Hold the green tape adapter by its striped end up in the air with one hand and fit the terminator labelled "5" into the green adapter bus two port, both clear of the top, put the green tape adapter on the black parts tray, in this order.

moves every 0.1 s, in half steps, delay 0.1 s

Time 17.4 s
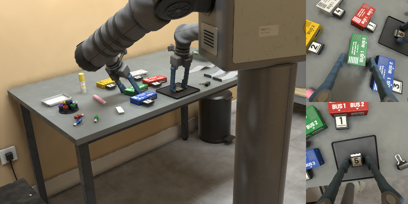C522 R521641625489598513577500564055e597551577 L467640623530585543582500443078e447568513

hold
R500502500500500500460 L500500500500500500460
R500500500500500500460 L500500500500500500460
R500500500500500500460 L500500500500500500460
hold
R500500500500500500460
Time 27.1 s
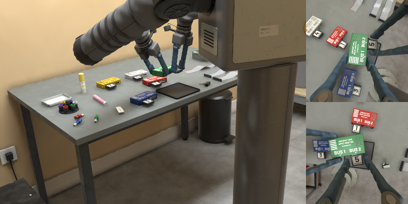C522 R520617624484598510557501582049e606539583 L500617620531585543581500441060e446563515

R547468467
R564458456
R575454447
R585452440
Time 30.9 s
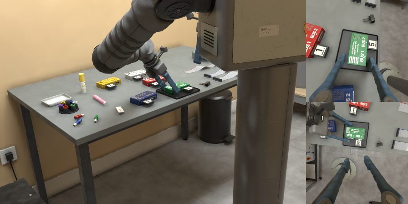C522 R544603608484598510557501582049e636529587 L512639621544584532562497422076e459573521

L495466498
L491446495
L487428490
L481414486
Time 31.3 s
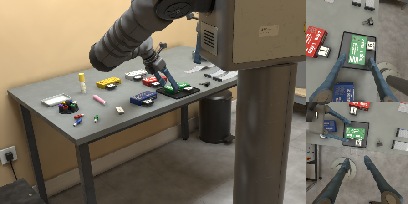C522 R544603608484598510556501583049e636529587 L511633620544584532562498422076e457571521

L475404482
L474404480
L474412480
L480430484
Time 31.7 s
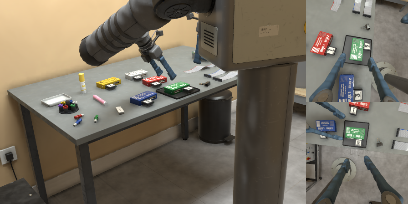C522 R544603608484598510556501583049e636529587 L508619618543584532562498422076e450565519

L487458490
hold
hold
L500498500
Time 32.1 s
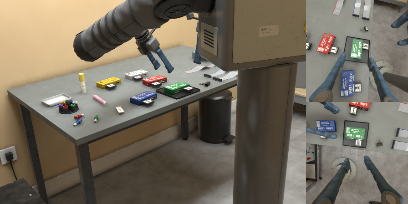C522 R544603608484598510557501582049e636529587 L506612616543584532562498422076e446561518

hold
hold
hold
hold
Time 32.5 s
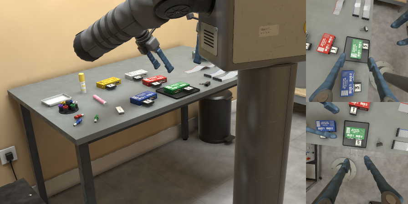C522 R544603608484598510557501582049e636529587 L506612616544584532562497422076e446561518

hold
hold
hold
hold
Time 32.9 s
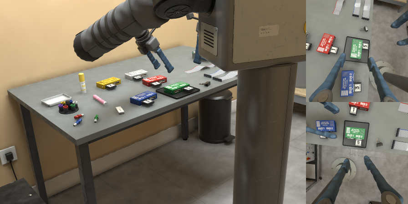C522 R544603608484598510557501583049e636529587 L506612616544584532562497422076e446561518

done
